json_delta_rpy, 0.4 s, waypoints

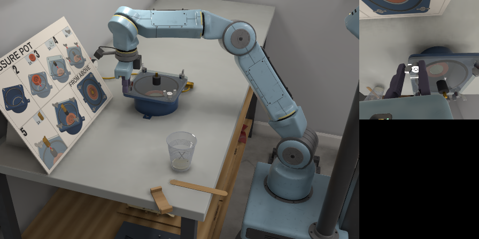R 604 94 95, 1 0 -100, 19 -98 0, 28. Camera 132 1173 732, 22 -81 -55, -96 -29 3

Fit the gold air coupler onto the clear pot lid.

{"arm": {"position": {"x": -2.7, "y": -1.0, "z": 1.0}, "rotation": {"roll": -0.3, "pitch": 0.4, "yaw": 19.5}, "grip": 0.59}}
